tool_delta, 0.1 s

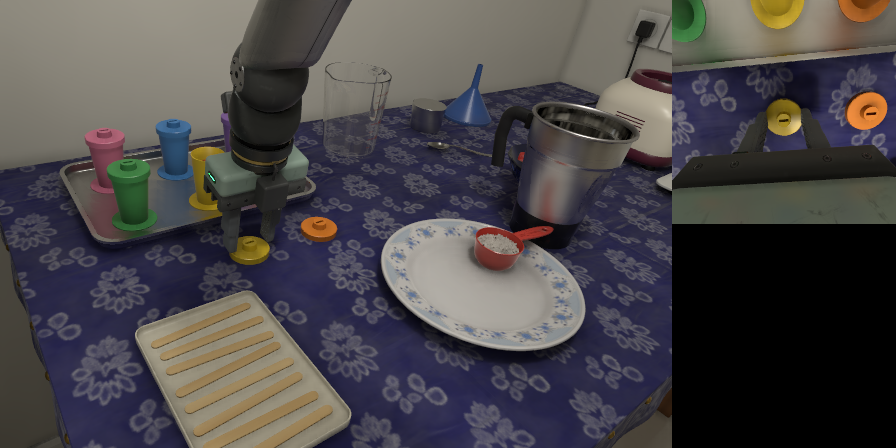R -68 374 530, -9 99 13, 81 0 59, 42. Base. Camera 400, 6 54 84, 99 -12 0

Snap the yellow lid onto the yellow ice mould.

R500500503500500500500
